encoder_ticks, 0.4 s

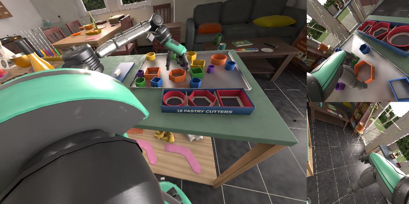R joints 133 57 -70 96 -90 107 -141, 461 -259 366, -1 0 -100, 100 0 -1, 96, tips 15 -12 123, 21 106 124, 4 106 125, -13 107 122, -28 104 102. L joints 75 87 -59 84 121 -78 -60, 471 459 59, -1 -2 -100, -56 83 -1, 57, tips 15 3 125, 15 -96 125, 6 -44 74, -10 -40 66, -21 -39 59. Torso joints 209. Base. Head 57 40. Camera 118 71 354, 30 64 -70, 83 -54 -14
3559,2691,1252,3143,1022,3269,447,96,15,-12,123,21,106,124,4,106,125,-13,107,122,-28,104,102,2906,3034,1379,3007,3420,1158,1362,57,15,3,125,15,-96,125,6,-44,74,-10,-40,66,-21,-39,59,209,0,0,2048,2697,2502

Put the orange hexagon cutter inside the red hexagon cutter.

3559,2691,1252,3143,1022,3269,447,96,15,-12,123,21,106,124,4,106,125,-13,107,122,-28,104,102,2882,3038,1366,3009,3431,1185,1336,50,15,-3,125,15,-90,125,6,-44,74,-10,-41,66,-21,-39,60,208,0,0,2048,2695,2501
